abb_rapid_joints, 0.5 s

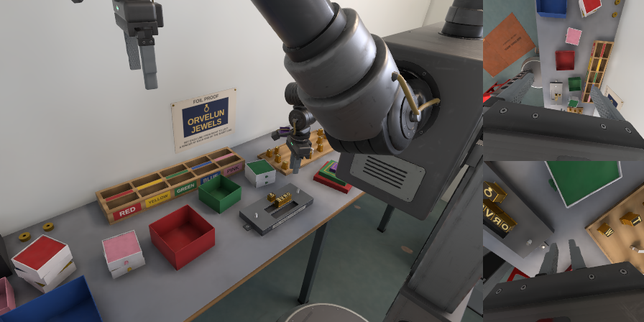R joints 81 17 -114 109 -67 -17 122, 416 -132 77, 0 0 -100, 84 -53 0, 22. L joints 158 40 -144 104 -79 45 -151, 447 401 527, 0 0 -100, 96 -27 0, 110. Torso joints 844. Base. Camera -70 665 703, 57 -60 -55, -70 -71 4
T_ROB_R: MoveAbsJ [80.8,17.3,-114.4,108.5,-66.6,-16.7,121.9], vmax, fine, tool0;
T_ROB_R: g_MoveTo 22.0;
T_ROB_L: MoveAbsJ [157.6,39.6,-143.7,104.1,-79.0,44.5,-150.8], vmax, fine, tool0;
T_ROB_L: g_MoveTo 110.0;
Set_torso [843.6];
Set_base [0.0,0.0,0.0];

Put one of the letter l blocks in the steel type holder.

T_ROB_R: MoveAbsJ [81.7,38.8,-113.7,101.7,-62.7,-11.9,122.6], vmax, fine, tool0;
T_ROB_L: MoveAbsJ [157.6,39.6,-143.7,104.2,-79.0,44.5,-150.7], vmax, fine, tool0;
Set_base [-0.1,0.0,0.0];
